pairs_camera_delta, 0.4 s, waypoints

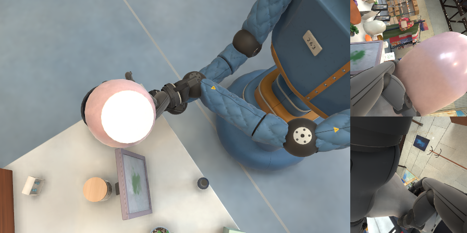R -185 -27 895, -75 53 -39, -48 -85 -24, 56, tips 18 8 124, 27 80 125, 6 80 125, -16 80 121. L -143 -21 799, -92 -20 -33, 22 -98 -1, 96, tips 17 37 106, 32 -130 106, 6 -131 107, -20 -131 104. Camera 1127, -1 -25 -97

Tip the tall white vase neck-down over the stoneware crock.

R: position x=+1 y=+0 z=-6 rotation rx=-0.2 ry=-0.4 rz=-0.2 grip=-15 thumb thumb_x=+7 thumb_y=+46 thumb_z=-12 index index_x=-2 index_y=-22 index_z=-5 middle middle_x=+0 middle_y=-14 middle_z=-3 ring ring_x=-1 ring_y=-5 ring_z=-1 | L: position x=+0 y=-1 z=-1 rotation rx=-0.3 ry=+0.1 rz=+0.2 thumb thumb_x=+0 thumb_y=+1 thumb_z=+0 index index_x=+0 index_y=+4 index_z=+2 middle middle_x=+0 middle_y=+0 middle_z=+0 ring ring_x=+0 ring_y=+0 ring_z=+0
